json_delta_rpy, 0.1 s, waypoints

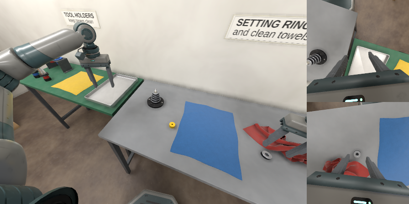R 427 -462 898, 0 1 -100, 44 90 1, 65. L 596 390 1000, 0 0 -100, -24 97 0, 85. Base. Camera 135 14 1352, 72 14 -68, 18 -98 0

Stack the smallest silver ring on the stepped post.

{"right": {"position": {"x": -1.2, "y": -3.7, "z": -2.0}, "rotation": {"roll": -0.4, "pitch": 0.0, "yaw": 0.0}}, "left": {"position": {"x": 0.1, "y": 0.1, "z": -0.2}, "rotation": {"roll": 0.1, "pitch": 0.2, "yaw": 0.0}}, "base": {"forward": 0.0, "left": -0.4, "turn_left": 0.0}}
